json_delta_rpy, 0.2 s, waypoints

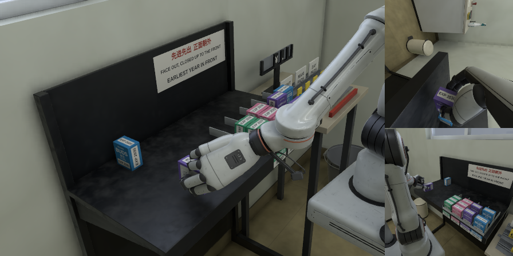R 348 442 74, 83 -5 -56, 0 100 -9, 33, tips 22 40 176, 33 95 178, 9 93 178, -14 57 86, -30 57 77. Base. Camera -262 942 651, 68 -55 -48, -66 -75 -8

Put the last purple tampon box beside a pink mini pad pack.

{"arm": {"position": {"x": 22.5, "y": -19.8, "z": 30.0}, "rotation": {"roll": -0.5, "pitch": 5.0, "yaw": -4.9}, "grip": 0.12, "thumb": {"thumb_x": 0.0, "thumb_y": 7.9, "thumb_z": -2.0}, "index": {"index_x": 0.0, "index_y": -4.5, "index_z": -1.0}, "middle": {"middle_x": 0.0, "middle_y": -5.0, "middle_z": -2.0}, "ring": {"ring_x": -0.5, "ring_y": 0.9, "ring_z": -4.0}, "little": {"little_x": -0.1, "little_y": 1.0, "little_z": -3.0}}, "base": {"forward": 0.4, "left": 0.2, "turn_left": 0.0}}
